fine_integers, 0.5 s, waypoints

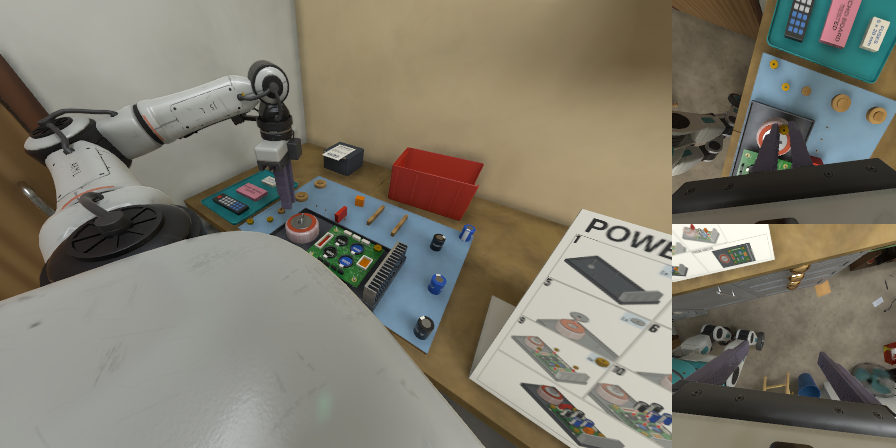R 275 -416 216, 0 0 -100, 0 -100 0, 128. L 262 527 102, 0 1 -100, 67 74 0, 17. Base. Head 58 42. Camera 115 71 440, 40 63 -67, 84 -54 0
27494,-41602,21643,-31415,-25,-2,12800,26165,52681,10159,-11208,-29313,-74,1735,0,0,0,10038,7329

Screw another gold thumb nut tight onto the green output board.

27506,-41604,21644,-31412,-23,0,12800,29845,49152,11159,-5288,-30942,31,0,-2,-2,-4,10018,7326
